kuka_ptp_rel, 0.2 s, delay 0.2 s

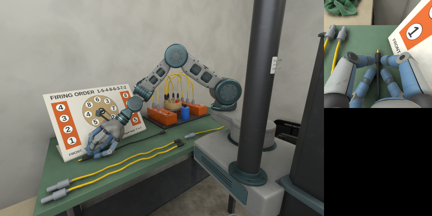R joints 6 -71 46 97 -29 -7 106, 325 565 28, -16 76 -63, 78 -29 -55, 25, tips 0 -22 157, 22 0 158, 0 22 157, -22 0 158. Torso joints 578. Base. Camera -284 476 355, 90 -33 -27, -36 -93 -5

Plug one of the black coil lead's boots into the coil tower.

GRIP(10.0)
SET_thumb({thumb_x 0.0, thumb_y 4.6, thumb_z 0.1})
SET_index({index_x -3.8, index_y 0.0, index_z 0.0})
SET_middle({middle_x 0.0, middle_y -3.5, middle_z 0.0})
SET_ring({ring_x 4.3, ring_y 0.0, ring_z 0.0})
